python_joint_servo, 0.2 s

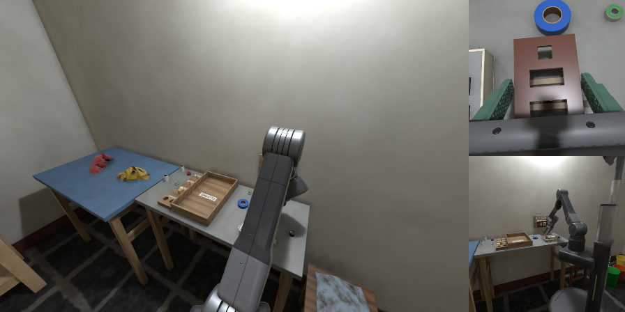R joints 31 52 74 43 64 64, 570 -200 66, 29 54 -79, 88 -47 0, 85. Torso joints 470. Base. Camera -76 -6 720, 88 -4 -47, -4 -100 0
arm.servo_j([0.537, 0.913, 1.290, 0.756, 1.111, 1.120])
arm.gripper.move(0.085)
torso.move(0.470)
base.move(0.000, 0.000, 0.000)

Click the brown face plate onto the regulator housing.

arm.servo_j([0.542, 0.811, 1.413, 0.762, 1.099, 1.101])
arm.gripper.move(0.073)
